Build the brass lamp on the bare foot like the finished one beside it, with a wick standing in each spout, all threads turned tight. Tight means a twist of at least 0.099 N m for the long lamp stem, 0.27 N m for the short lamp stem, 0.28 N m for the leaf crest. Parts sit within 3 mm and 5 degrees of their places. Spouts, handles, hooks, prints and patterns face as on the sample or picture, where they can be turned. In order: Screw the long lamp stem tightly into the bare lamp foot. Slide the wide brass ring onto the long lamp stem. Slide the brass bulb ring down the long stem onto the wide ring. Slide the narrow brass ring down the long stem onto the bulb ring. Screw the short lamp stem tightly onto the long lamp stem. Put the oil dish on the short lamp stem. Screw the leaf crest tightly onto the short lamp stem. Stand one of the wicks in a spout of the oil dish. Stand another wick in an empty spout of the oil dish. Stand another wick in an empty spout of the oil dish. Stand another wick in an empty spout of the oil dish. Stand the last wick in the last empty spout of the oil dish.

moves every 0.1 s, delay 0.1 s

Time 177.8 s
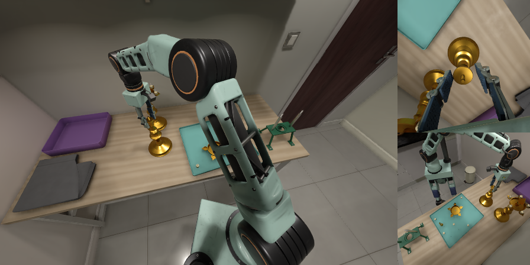C552 R435618362500600499487499401053e499529306

R507483499500498499500
R516481499500498498500
R532490497500495495500
R545502495500493491500
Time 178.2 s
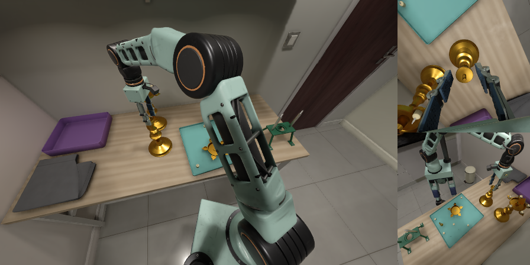C552 R440612361502600499493499400053e503524303

R552512495500491488500
R553517496500489487540
R551520496500488487540
R551523495501488487540
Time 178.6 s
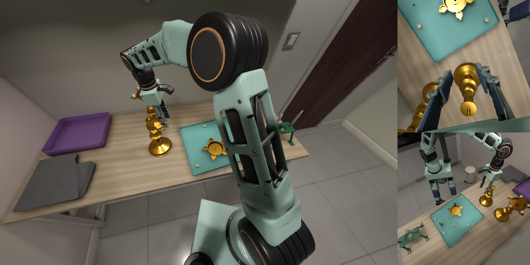C552 R462617360519598502508500400057e509519300

R548526495502489487540
R547528496502489487540
R546531496503489487500
R544533496503488488500
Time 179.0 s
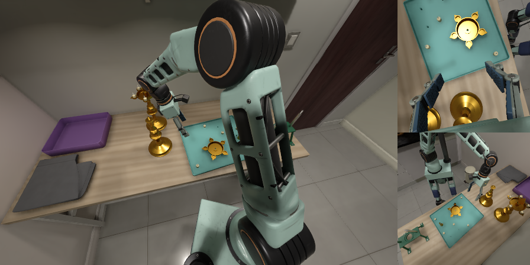C552 R483629358536593509525500403109e510518298

R543535496504488488500
R541536497505489488500
R539536497505489488500
R539537496505488488500
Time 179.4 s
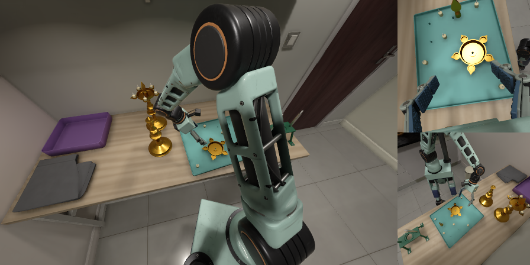C552 R502644357550584523541500409114e506520300

R536535496506488489500
R531533497507489490500
R524529498506490491500
R516524499506492492500
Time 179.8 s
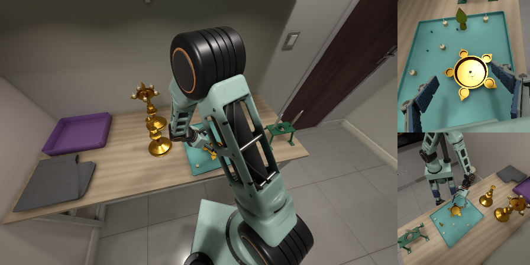C552 R517659356557572539556500417114e496529303

R508517499505494494500
R502511500503496497500
R501505500501498498500
hold
